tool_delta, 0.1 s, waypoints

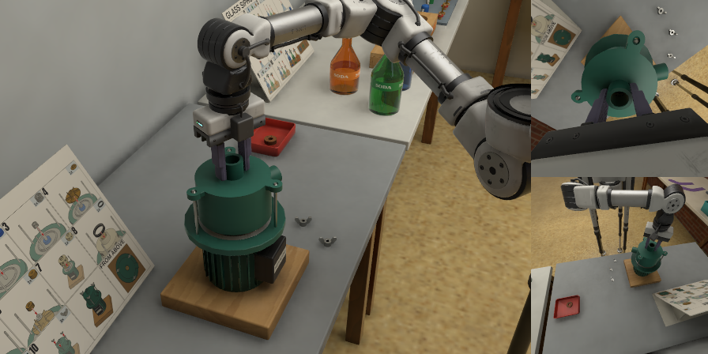R -63 568 848, 1 100 1, 79 -1 61, 38. Base. Camera 845, -1 57 82, 100 1 0

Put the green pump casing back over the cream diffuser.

R499501508500500500462 B500500500
